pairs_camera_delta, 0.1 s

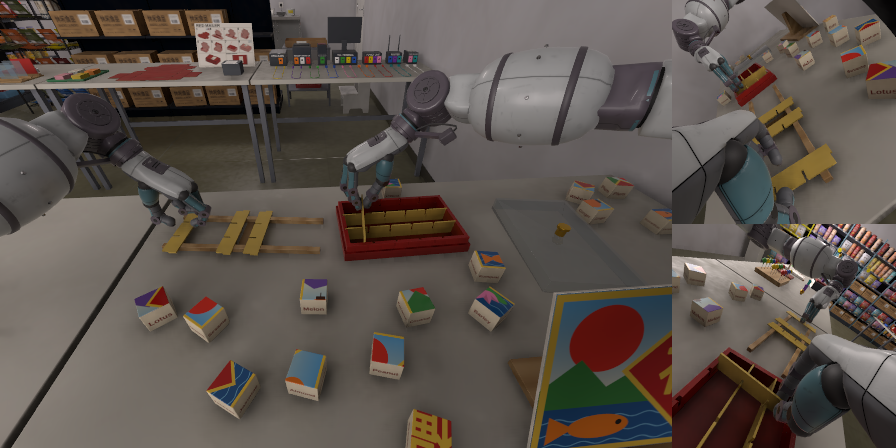R 61 -53 651, -7 80 60, -99 2 -14, 0, tips 23 49 152, 28 67 154, 6 64 154. L -345 2 641, 0 77 64, -100 -3 3, 20, tips 24 -30 133, 25 -86 135, 9 -54 93. Base. Camera 428, 0 -77 -63

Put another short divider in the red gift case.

R: position x=+0 y=+1 z=-1 rotation rx=+0.0 ry=+0.0 rz=+0.0 thumb thumb_x=+5 thumb_y=+30 thumb_z=-14 index index_x=+1 index_y=-19 index_z=-9 middle middle_x=+2 middle_y=-12 middle_z=-7 | L: position x=+0 y=+0 z=+0 grip=+1 thumb thumb_x=+0 thumb_y=+1 thumb_z=+0 index index_x=+0 index_y=+0 index_z=+0 middle middle_x=+0 middle_y=+0 middle_z=+0 | base forward=+0 left=+0 turn_left=+0.0
